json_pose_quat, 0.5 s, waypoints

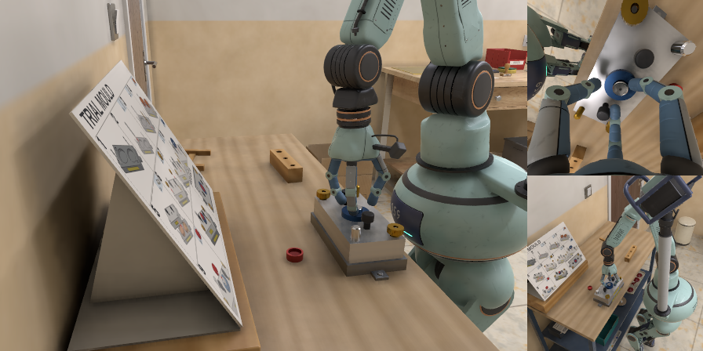R 251 158 85, -9 5 -99, 100 2 -9, 47, tips 0 -31 147, 27 16 146, -28 16 147. Base. Camera 562 871 428, -17 -92 -36, -98 18 0
{"arm": {"position": [0.251, 0.158, 0.085], "rotation": [0.048, -0.700, -0.713, 0.015], "gripper": 0.047, "thumb": [0.000, -0.031, 0.147], "index": [0.027, 0.016, 0.146], "middle": [-0.028, 0.016, 0.147]}, "base": [0.000, 0.000, 0.000]}

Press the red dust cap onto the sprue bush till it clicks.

{"arm": {"position": [0.298, 0.179, 0.111], "rotation": [-0.051, -0.825, -0.561, 0.042], "gripper": 0.049, "thumb": [0.000, -0.032, 0.147], "index": [0.028, 0.017, 0.147], "middle": [-0.028, 0.017, 0.147]}, "base": [0.000, -0.001, 0.000]}
